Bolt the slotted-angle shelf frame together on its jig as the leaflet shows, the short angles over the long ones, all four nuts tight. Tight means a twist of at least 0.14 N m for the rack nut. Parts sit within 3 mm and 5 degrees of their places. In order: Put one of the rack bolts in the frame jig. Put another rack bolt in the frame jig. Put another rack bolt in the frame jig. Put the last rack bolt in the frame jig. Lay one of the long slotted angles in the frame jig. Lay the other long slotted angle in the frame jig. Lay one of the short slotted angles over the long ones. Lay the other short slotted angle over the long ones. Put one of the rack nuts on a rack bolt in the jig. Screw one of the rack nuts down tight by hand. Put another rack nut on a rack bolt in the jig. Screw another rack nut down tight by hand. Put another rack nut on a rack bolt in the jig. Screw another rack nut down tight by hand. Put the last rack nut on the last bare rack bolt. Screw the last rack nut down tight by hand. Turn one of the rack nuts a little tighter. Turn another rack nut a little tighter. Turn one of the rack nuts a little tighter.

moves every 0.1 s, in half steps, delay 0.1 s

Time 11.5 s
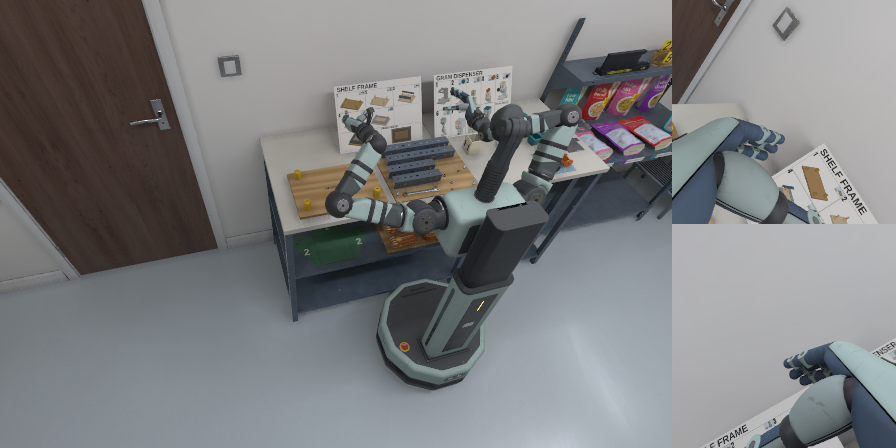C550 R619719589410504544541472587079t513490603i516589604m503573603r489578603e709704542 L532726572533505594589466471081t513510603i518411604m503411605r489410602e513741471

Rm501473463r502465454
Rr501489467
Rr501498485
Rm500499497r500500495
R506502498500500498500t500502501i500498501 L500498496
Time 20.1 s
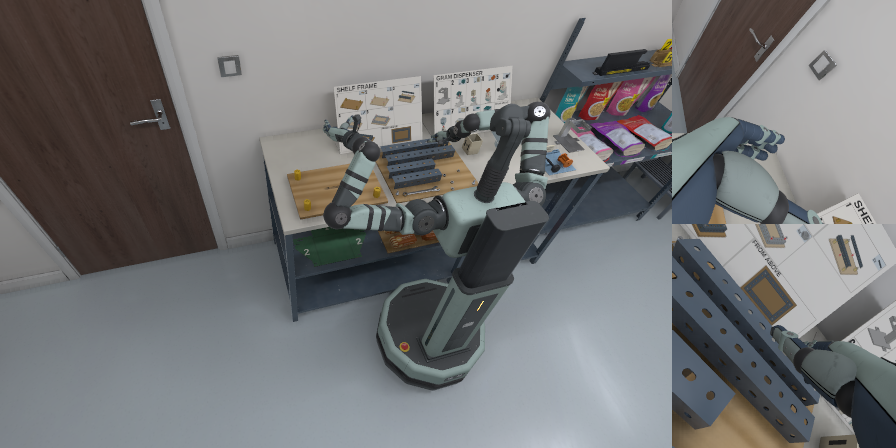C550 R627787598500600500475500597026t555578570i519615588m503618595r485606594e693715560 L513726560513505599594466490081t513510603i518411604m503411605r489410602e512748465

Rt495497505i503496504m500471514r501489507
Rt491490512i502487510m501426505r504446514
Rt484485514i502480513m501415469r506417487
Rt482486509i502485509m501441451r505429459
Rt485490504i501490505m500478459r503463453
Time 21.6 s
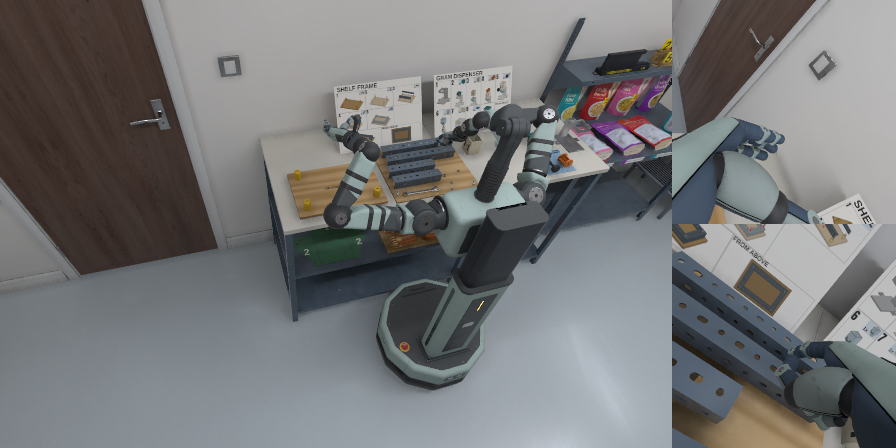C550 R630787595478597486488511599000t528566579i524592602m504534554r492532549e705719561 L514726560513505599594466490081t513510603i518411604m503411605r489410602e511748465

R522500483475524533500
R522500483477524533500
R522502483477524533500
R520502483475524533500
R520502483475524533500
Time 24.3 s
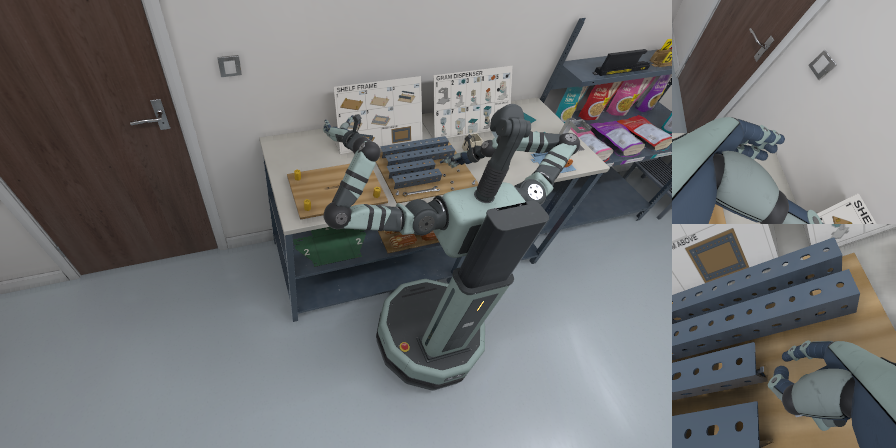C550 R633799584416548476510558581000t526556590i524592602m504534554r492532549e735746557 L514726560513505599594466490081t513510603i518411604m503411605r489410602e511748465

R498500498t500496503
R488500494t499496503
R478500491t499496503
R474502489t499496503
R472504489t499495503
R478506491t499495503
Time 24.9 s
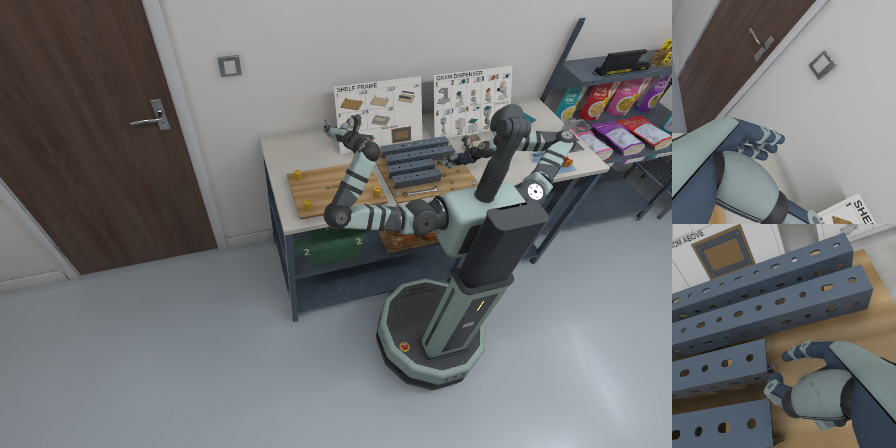C550 R628800583416548476510558581001t525549595i524592602m504534554r492532549e730744561 L513726560513505599594466490081t513510603i518411604m503411605r489410602e511748465

R484508492t499495503
R488510494t499495503
R488508494t499495503
R490506496t499495502
R492506496t499495502
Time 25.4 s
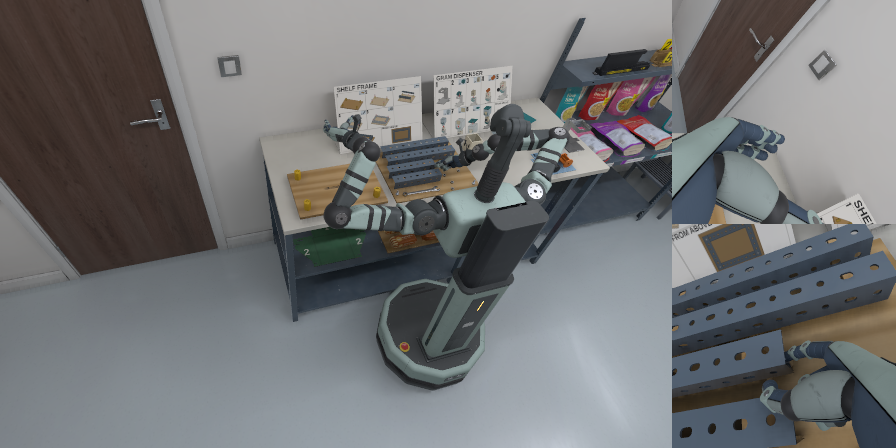C550 R624802581416548476510558581008t524543599i524592602m504534554r492532549e726744564 L514726560513505599594466490081t513510603i518411604m503411605r489410602e511748465

R496506496t499495502
R498506498t499495502
R500504498t499495502
Rt499495502
Rt499495502
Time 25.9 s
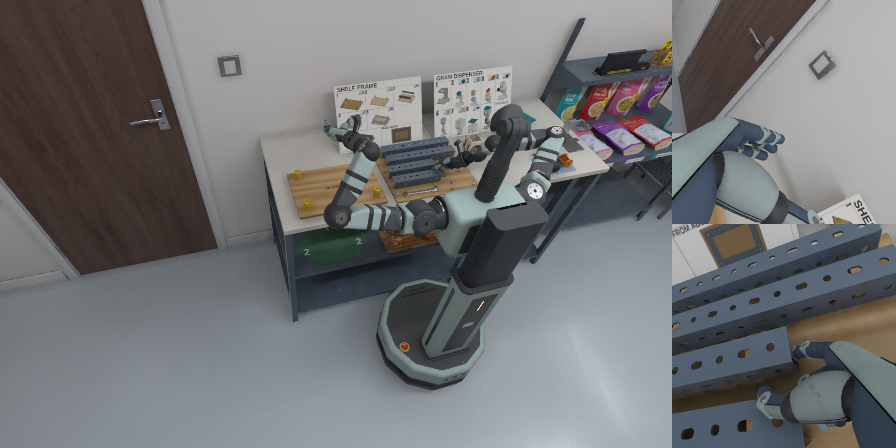C550 R622803581416548476510558581014t524537602i525592602m504534554r492532549e724744565 L514726560513505599594466490081t513510603i518411604m503411605r489410602e511748465

Rt499495502i499501500
Rt499495502
Rt500495501
Rt500494501i499500500
R504500500t499494501
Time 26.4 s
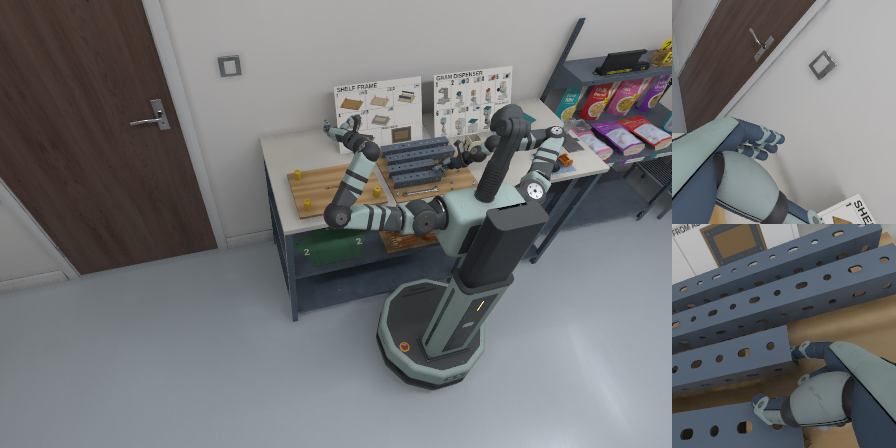C550 R622803581416548476510558581021t523529604i525592602m504534554r492532549e724744565 L513726560513505599594466490081t513510603i518411604m503411605r489410602e512748465

R510500500t499494501
R518500501t499494501
R524500503t500494501
R528500505t500494501i500501500
R528500507t500494501
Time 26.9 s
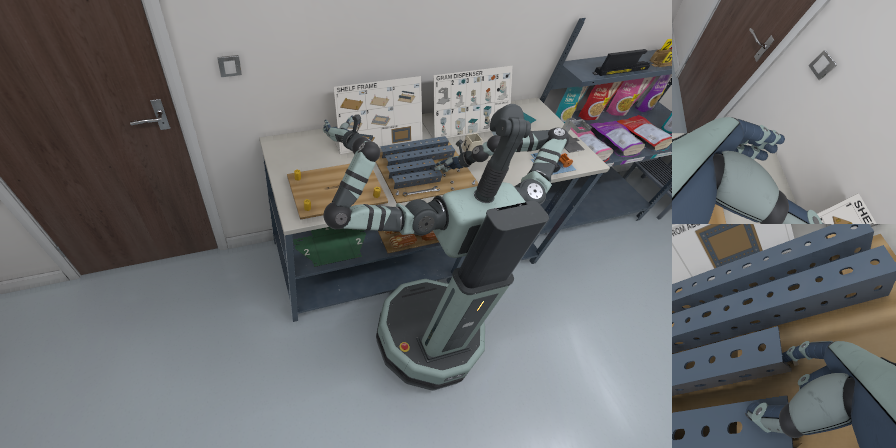C550 R625804581416548476510558581029t522521606i525591603m504534554r492532549e728745563 L513726560513505599594466490081t513510603i518411604m503411605r489410602e511748465

R528500507t500494501
R528500505t499494500
R528500505t499494500
R528500505498500500500t499494500
R528500505t500494500
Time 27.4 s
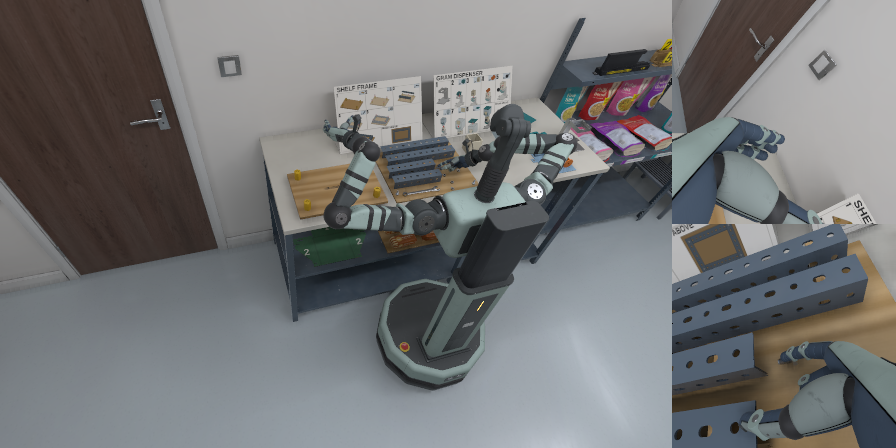C550 R633804584416548476510558581038t521512607i526591603m504534554r492532549e736748557 L514726560513505599594466490081t513510603i518411604m503411605r489410602e511748465

R526500505t500494500
R526500505t500494500
R526500505t500495500
R520500503t499496500i499501500
Rt499499500
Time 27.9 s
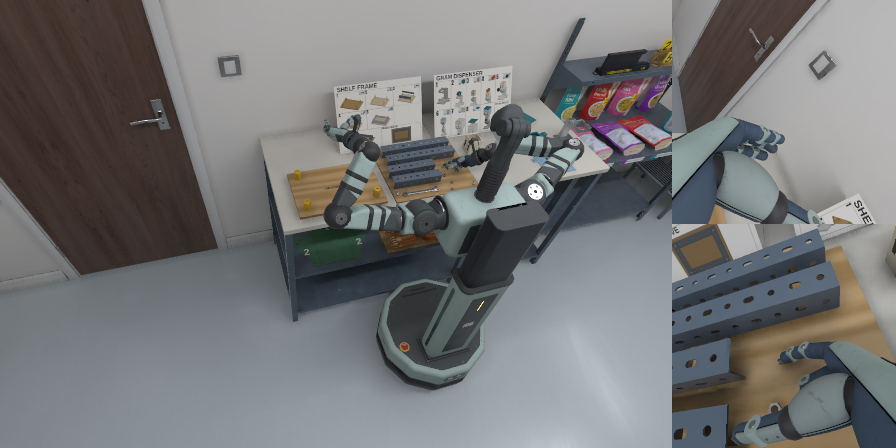C550 R640804585416548475510559580047t521503607i526590603m504534554r492532549e741750553 L514726560513505599594466490081t513510603i518411604m503411605r489410602e511748465

Rt499499500
hold
hold
Ri500501500
R502498498t500499500
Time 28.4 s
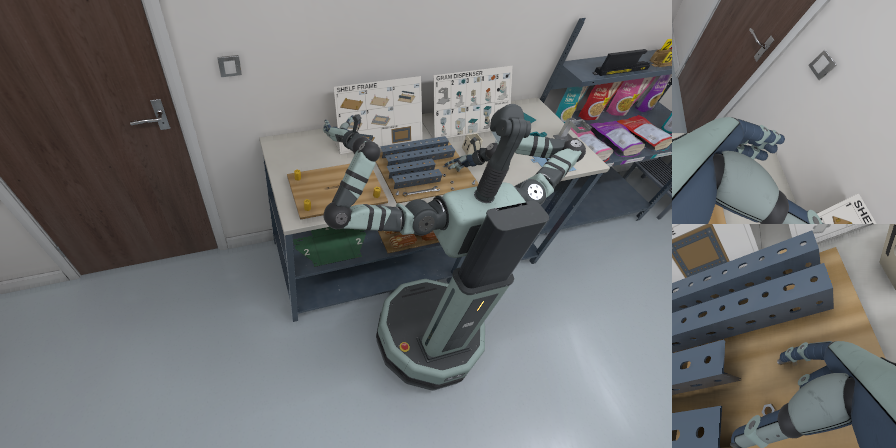C550 R641804585416548475510559580048t520502607i526590603m504534554r492532549e741750553 L514726560513505599594466490081t513510603i518411604m503411605r489410602e511748465

R502488500502498498500
R500474500504496494500
R498466502510492488500
R498466504515486482500t500499500
R498470504515484480500e476472515
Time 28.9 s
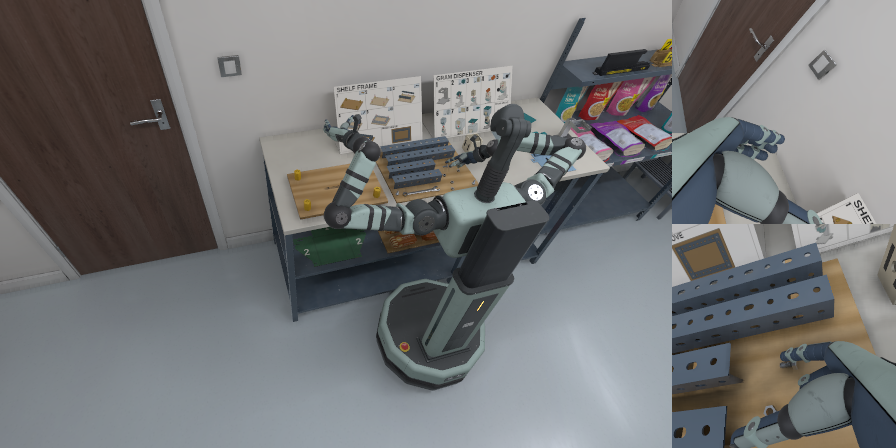C550 R641800586419553474510555583049t520501606i526591603m504534554r492532549e739747553 L514726560513505599594466490081t513510603i518411604m503411605r489410602e511748465

R498476502513486482500
R498486500508492490500
Rt500499500
hold
hold
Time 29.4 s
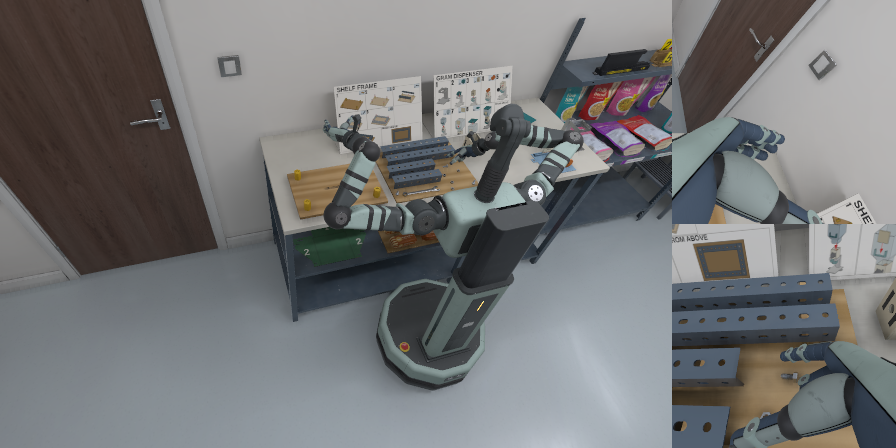C550 R640795587429565473508546588051t520500606i526591603m504534554r492532549e735741555 L514726560513505599594466490081t513510603i518411604m503411605r489410602e511748465

Ri499499500
Rt498498499i496499500m500500501r500500501
Rt496494498i492499500m501501504r500501502
Rt494491497i490499500m501501506r500501504
Rt494491498r500502505
Ri494499501m500501504r500501504
Rm500502503r500501503
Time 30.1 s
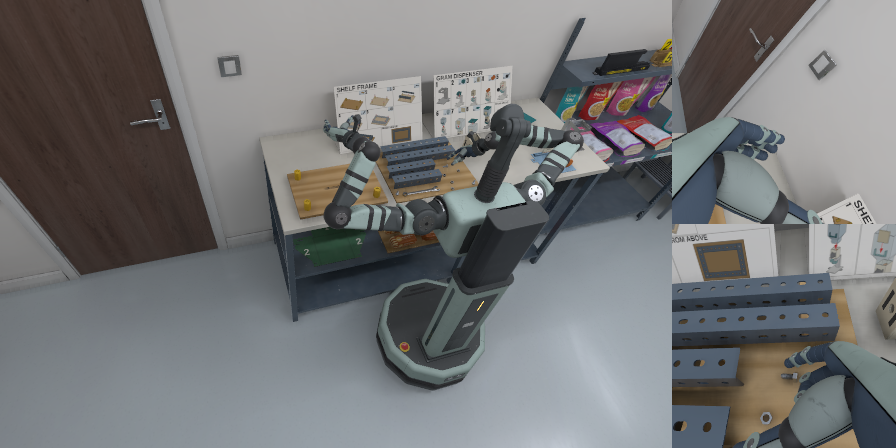C550 R640795587429565473508546588059t514491603i515589603m505535560r492533554e735741555 L514726560513505599594466490081t513510603i518411604m503411605r489410602e511748465

hold
hold
hold
R500498502506496490500t500508501i500492501
R498496506509490480500t500511499i500489497
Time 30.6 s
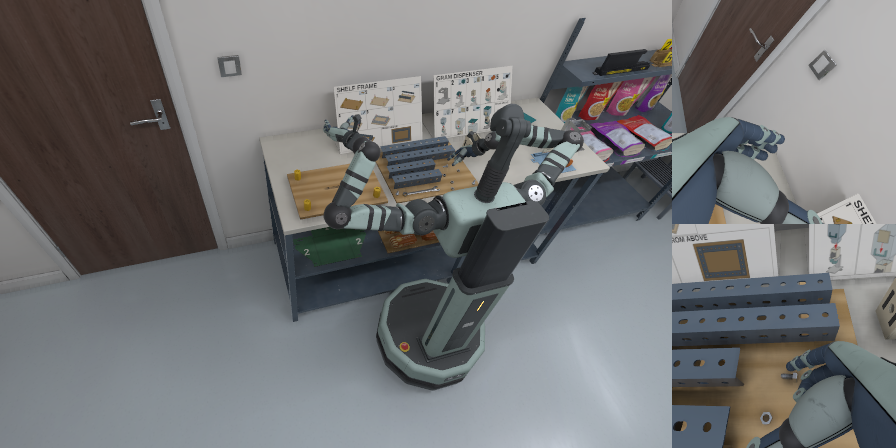C550 R640795587430566473509546588061t513489603i513589604m505537562r492534556e735741555 L514726560513505599594466490081t513510603i518411604m503411605r489410602e511748465

R494494510515484468500t500513494i500487493
R492496512519480457500t500512488i500489488
R490494512521478453500t500511488i500490490
R490494512523478451500t500510492i500491494
R492496512523476451500t501510496i501490497
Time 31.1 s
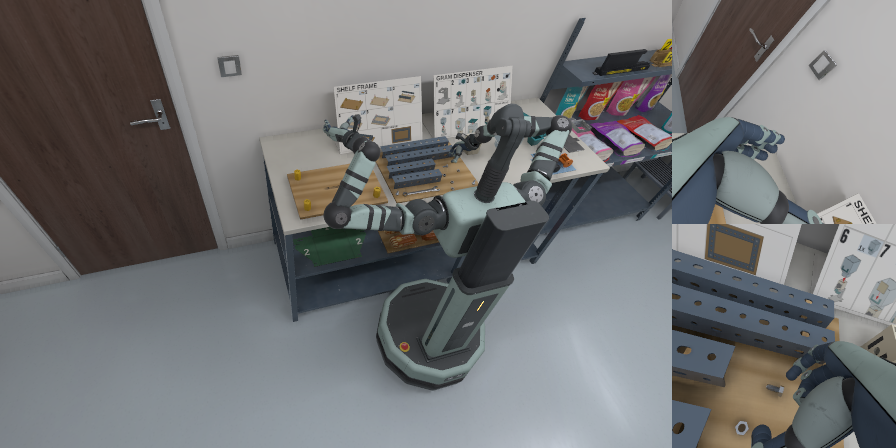C550 R639795590467591477505526596030t513510592i513567592m505537562r492534556e715726561 L513726560512505599594466490081t513510603i518411604m503411605r489410602e511748465

R492498512523476451500t501510499i501491499e398440497
R492498510523476451500t501505500i501495500e389434481
R492498510523478449500t500502500i500495500e387444475
R492498510523478451500i500497500e389460473
R492500510521478455500e395468469
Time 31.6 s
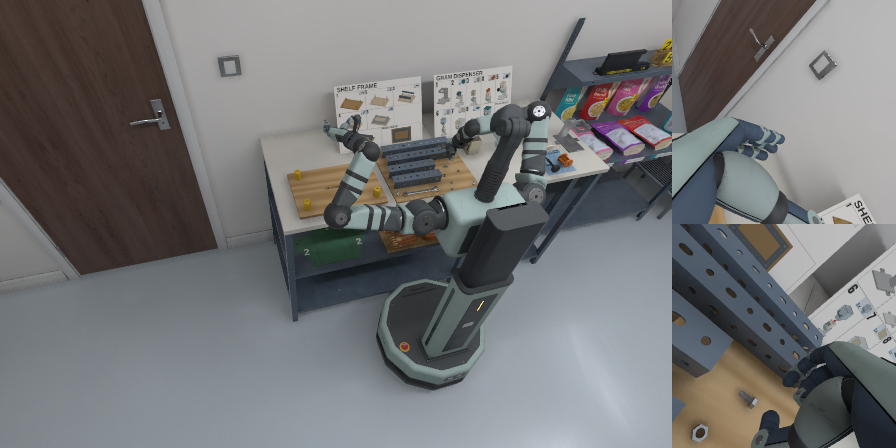C550 R638795594515599495492507599017t514518591i514558591m505537562r492534556e687711557 L513726560512505599593466490081t513510603i518411604m503411605r489410602e512748465

R496502510517482461500t500503500e411480473
R498510506513486472500t500500499i500499500e425490476
R500534502508492484500t500502499i500497499m500500498r500500498e442504490
R502556500t501502500i500500501m500499500r500501500e454522509
R502560500t500501500i500499500r500500499
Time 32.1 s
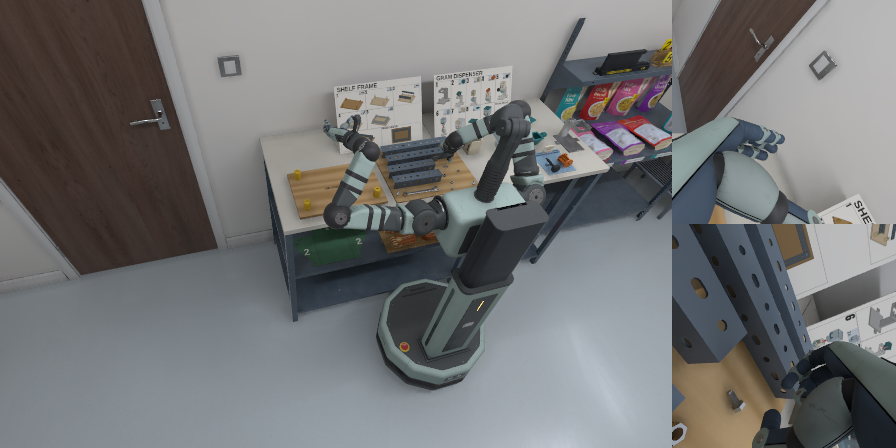C550 R638802597537593507482500598014t514520590i514555591m505537561r492534555e668710553 L513726559513505599593466490081t513510603i518411604m503411605r489410602e512748465

R502552500t500502500i500499500m500500499r500500499
R502530498i500501500m500500501r500500501
Rr500500501
Rm500500501
hold
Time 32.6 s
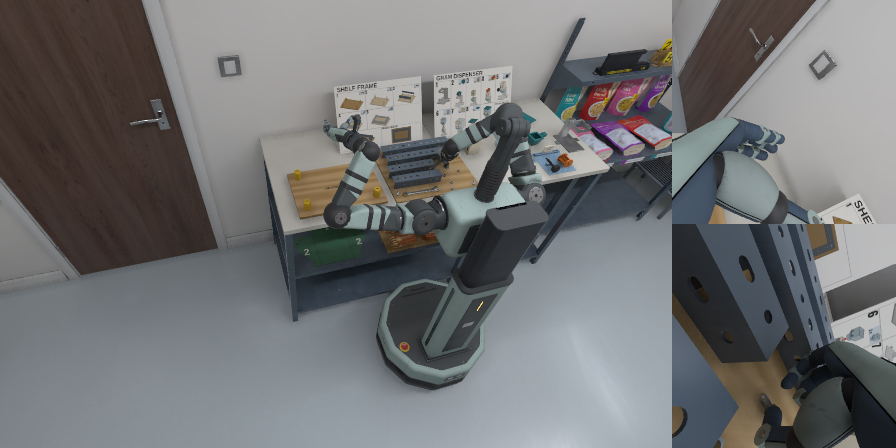C550 R638809597537593507482500598012t514522590i514557592m505536562r492534555e665714556 L513726560513505599593466490081t513510603i518411604m503411605r489410602e511748465

hold
R502500500
hold
R504500500
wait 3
R506510500
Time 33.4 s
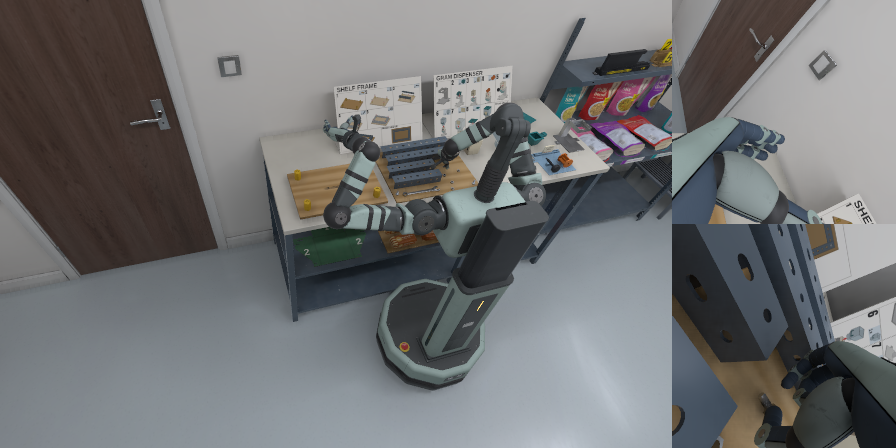C550 R638809597537593507482500598012t514522590i514557592m505536562r492534555e666714556 L513726560513505599593466490081t513510603i518411604m503411605r489410602e511748465

R508518500
R510522500500498498500
R508518500
R506510500
hold
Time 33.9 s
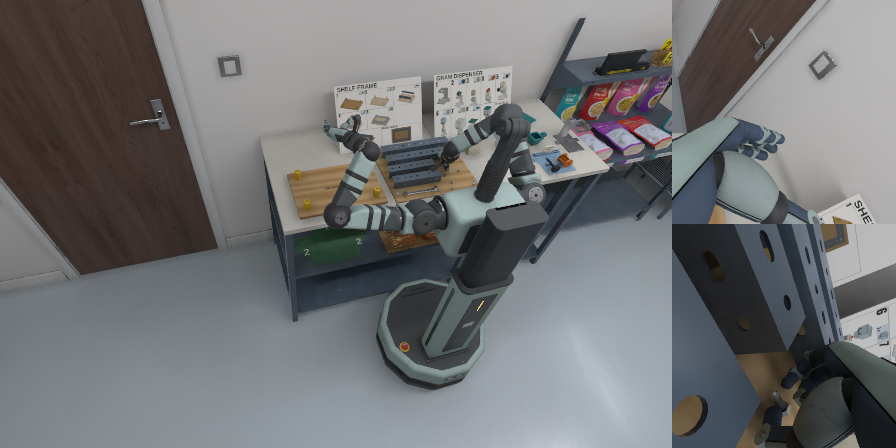C550 R639813597537592507481500598012t514522590i514556591m505536562r492534555e665716558 L513726560513505599593466490081t513510603i518411604m503411605r489410602e511748465

hold
hold
R502502498500502502500
hold
hold
Rt501501501i500499501
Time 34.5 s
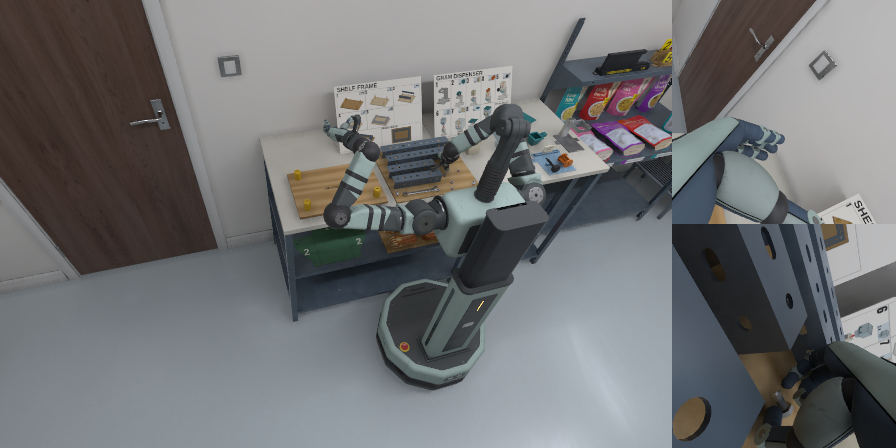C550 R639813597537593507482499598012t514522590i514557591m505536562r492534555e665716558 L513726560513505599594466490081t513510603i518411604m503411605r489410602e511748465

Rt501504501i501496501
hold
R502504496t500504500i500495500
Ri500495500
R502504496498500500500t500502500i500495500
Rt500502500i500495501
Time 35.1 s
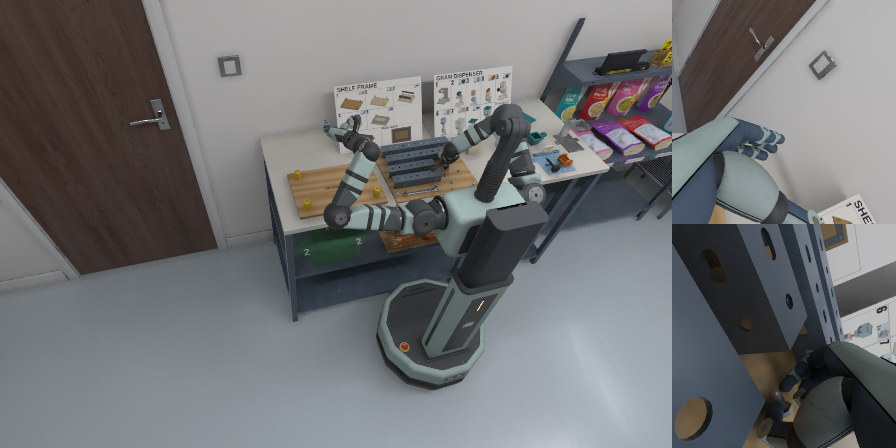C550 R639813597537593507482499598005t514526591i515551591m505536562r492534555e665716558 L513726560513505599594466490081t513510603i518411604m503411605r489410602e511748465

Rt500502500i500496501
Rt500502500i500496501
Rt500503500i500495500
Rt500504500
Rt500500499i500499500
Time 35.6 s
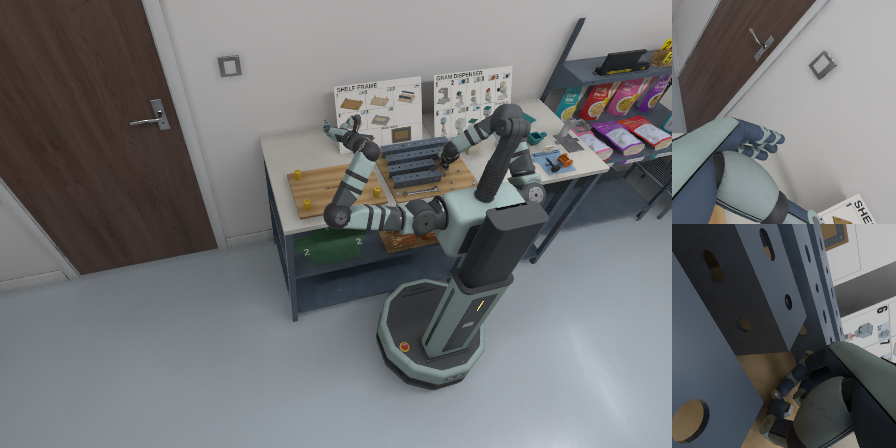C550 R639813597537593507482500598000t514529591i516546592m505536562r492534555e665716558 L513726560513505599593466490081t513510603i518411604m503411605r489410602e511748465

Rt501502498i501498499m500500499r500500499
Rt501502498m500500497r500500497
R502502498t501503499i501497499
R502490498m500500497
R504478498498500504500m500500497r500500498
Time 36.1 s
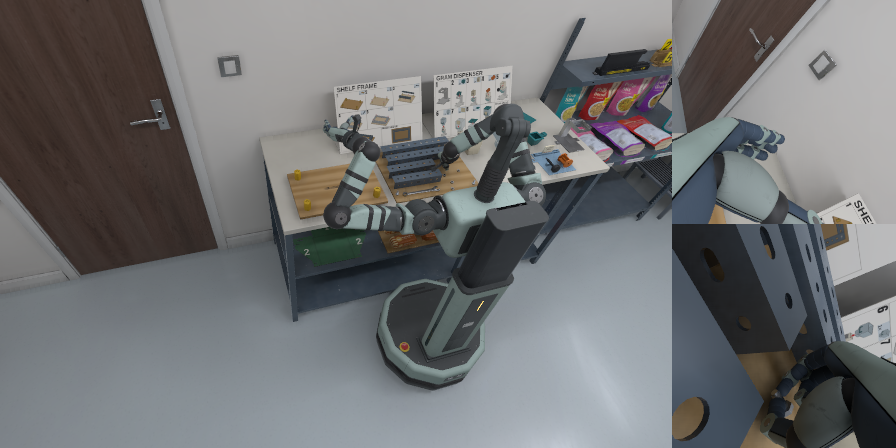C550 R639813597537593507482500598000t515530590i516545591m505536559r492534553e665716558 L513726560513505599594466490081t513510603i518411604m503411605r489410602e511748465

R510474498498500510500r500500498
R516478498497498520500r500501498
R522484499493496530500
R528488501491496538500
R530490499489494542500
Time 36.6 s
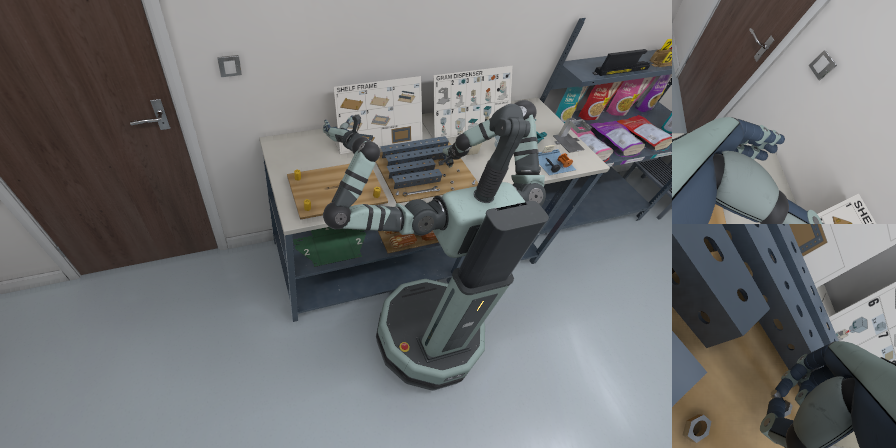C550 R643808597516599502480501598000t515530590i516545591m505536557r492535550e686712559 L513726560513505599593466490081t513510603i518411604m503411605r489410602e511748465

R530490499489494544500
R530492499489496542500e648546496
R530492499489496542500
R530496499489496544500
R530498499489496544500
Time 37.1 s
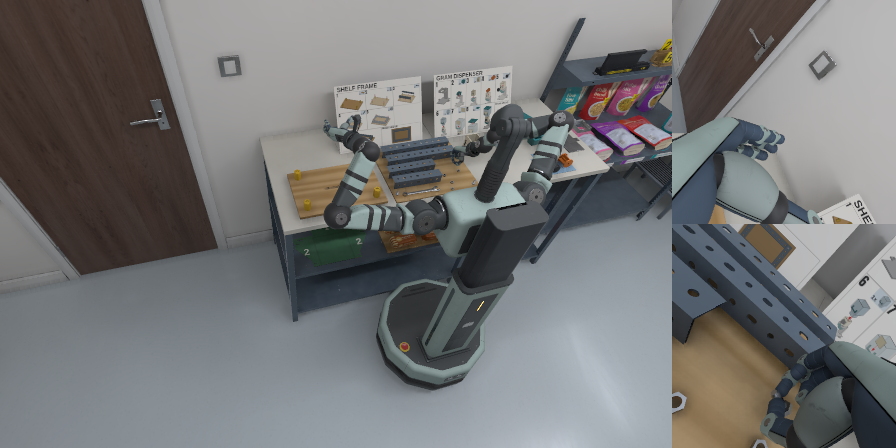C550 R649806597476597493474501597000t515530590i516545591m505536557r492535550e724725555 L513726560513505599593466490081t513510603i518411604m503411605r489410602e511748465

R530504499489496542500
R528506499487496542500
R526506497487498544500
R528506497487498544500
R528508499487498542500
